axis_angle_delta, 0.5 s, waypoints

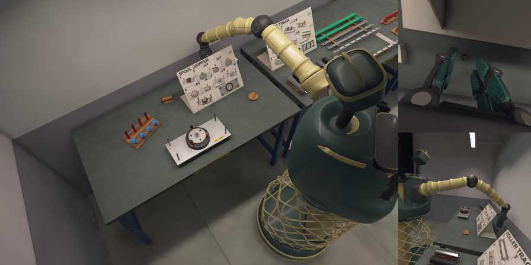R 849 -625 930, -11 11 -99, 72 70 -1, 36. Base. Camera 274 723 2289, 27 -49 -83, -93 -34 -11

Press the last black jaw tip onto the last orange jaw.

position: 0.0 0.3 -2.8; rotation: 0.15 -0.78 0.61 0.8
base: 0.0 0.0 0.0
